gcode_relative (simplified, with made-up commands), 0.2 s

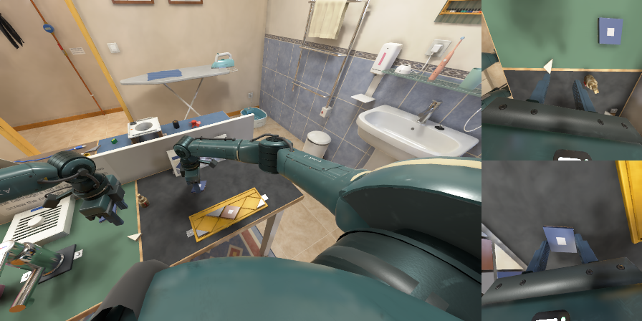R 560 -84 859, 1 -1 -100, -95 31 -1, 50. L 497 168 943, -1 0 -100, 97 -23 -1, 45. Base. Camera 101 -40 1407, 63 -35 -69, -48 -88 0

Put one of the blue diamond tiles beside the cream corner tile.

T1 G91 G1 X0.0 Y0.0 Z0.0 A0.0 B0.0 C0.0 S42.8
